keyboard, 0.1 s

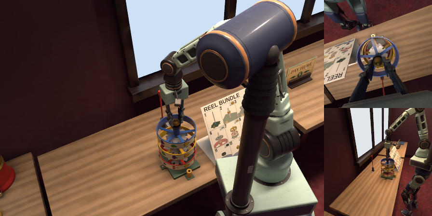R -10 891 882, 0 100 0, -91 0 -40, 31. Base. Camera 1166, -5 68 73, 100 7 0

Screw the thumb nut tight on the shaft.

> e12 x31
